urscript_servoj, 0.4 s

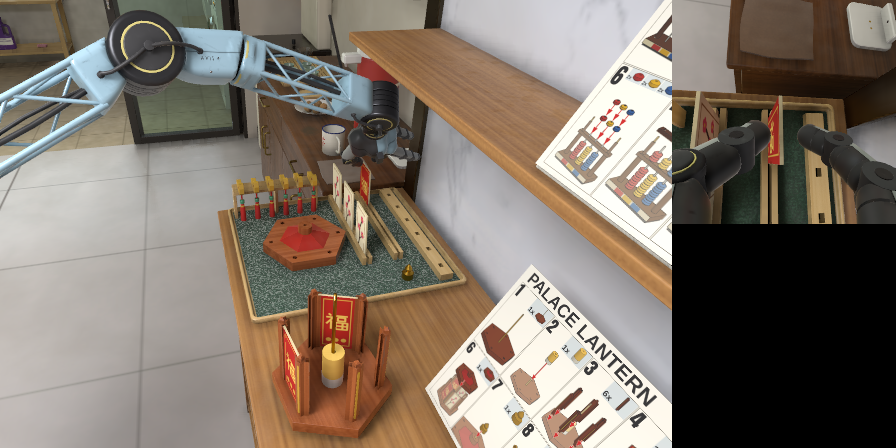R joints -1 65 -31 54 75 61 -17, 1061 -51 947, 45 46 -76, 84 -51 18, 22, tips 0 -24 176, 30 125 157, 0 22 178, -30 122 159. Torso joints 477. Base. Camera 174 -806 1533, 59 57 -57, 71 -70 3
servoj([-0.0248, 1.1300, -0.5439, 0.9396, 1.3013, 1.0722, -0.3008])
rq_move(217)
set_thumb([0.000, -0.024, 0.176])
set_index([0.030, 0.125, 0.157])
set_middle([0.000, 0.022, 0.178])
set_ring([-0.030, 0.122, 0.159])
set_torso([0.477])
set_base([0.000, 0.000, 0.0000])

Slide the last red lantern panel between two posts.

servoj([-0.0288, 1.1343, -0.5485, 0.9339, 1.2934, 1.0674, -0.2950])
set_thumb([0.000, -0.024, 0.175])
set_ring([-0.030, 0.126, 0.156])
set_base([0.000, 0.000, -0.0003])
